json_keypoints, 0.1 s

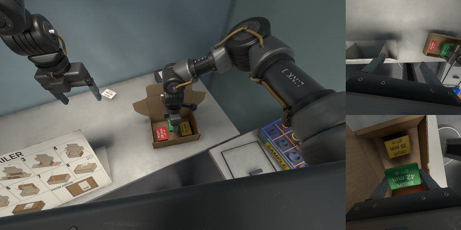R 485 -67 109, 0 0 -100, -100 -6 0, 79. L 471 236 370, 0 0 -100, 0 -100 0, 94. Base. Head -9 57. Camera 119 -9 756, 53 -8 -84, -15 -99 0
{"right": {"points": [485.3, -66.8, 228.6, 534.2, -64.2, 108.4, 435.4, -69.9, 108.8]}, "left": {"points": [471.1, 236.4, 490.2, 471.3, 179.5, 370.2, 471.5, 293.5, 370.3]}, "base": [0.0, 0.0, 0.000], "head": [-0.149, 1.001]}

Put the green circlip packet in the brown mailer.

{"right": {"points": [485.6, -68.2, 178.4, 534.3, -65.3, 58.5, 437.1, -70.9, 58.4]}, "left": {"points": [471.0, 235.3, 490.5, 471.1, 178.4, 370.4, 471.3, 292.4, 370.5]}}
